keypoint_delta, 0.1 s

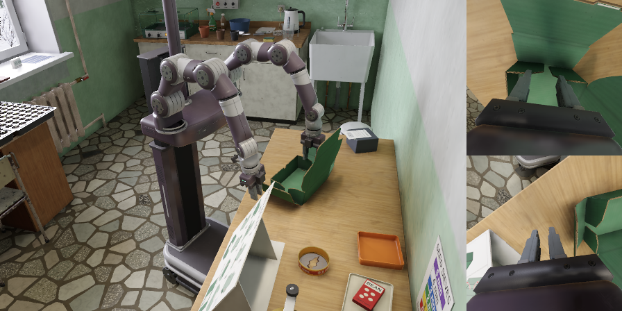R 47 848 1094, 14 99 10, 61 -16 78, 20. L 306 866 1358, 2 100 0, 78 -1 -63, 51. Base. Camera 947, -3 52 85, 100 5 0

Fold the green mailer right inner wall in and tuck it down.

R500501500500500500500500500 L498508502501501498494500503
